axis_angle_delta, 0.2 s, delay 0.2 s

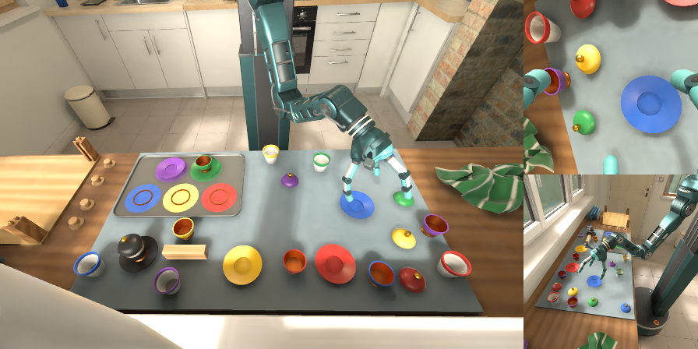R 567 279 138, 35 31 -88, -66 -58 -47, 131, tips 0 -74 152, 64 37 152, -64 37 153. Base. Camera 947 -1 628, -66 -3 -75, -1 100 -4

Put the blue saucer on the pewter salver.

position: 0.0 0.0 -3.4; gripper: 13.2; thumb: 0.0 -0.1 0.0; index: 0.1 0.0 0.0; middle: -0.1 0.0 0.0
base: 0.0 0.0 0.0
